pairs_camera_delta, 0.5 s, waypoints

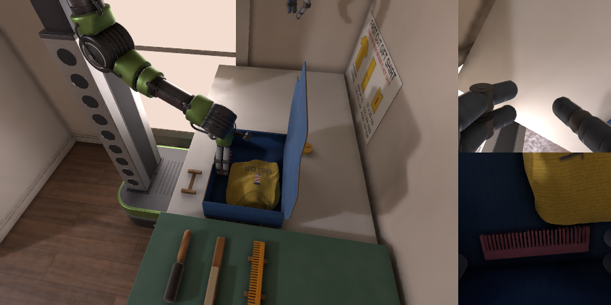R -11 12 890, 2 65 76, -16 75 -64, 117, tips 0 -67 146, 12 66 147, -12 66 146. L 245 -518 956, -13 64 76, 34 74 -57, 30, tips 0 24 146, 12 -23 147, -12 -22 146. Base. Camera 730, -2 -65 -76

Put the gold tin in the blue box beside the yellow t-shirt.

R: position x=+26 y=-78 z=-132 rotation rx=+1.1 ry=+15.7 rz=-23.0 grip=-1 index index_x=+0 index_y=+0 index_z=+0 middle middle_x=+0 middle_y=+0 middle_z=+0 | L: position x=+0 y=+0 z=+0 grip=+1 thumb thumb_x=+0 thumb_y=+0 thumb_z=+0 index index_x=+0 index_y=-1 index_z=+0 middle middle_x=+0 middle_y=+0 middle_z=+0 | base forward=+0 left=+0 turn_left=+0.0
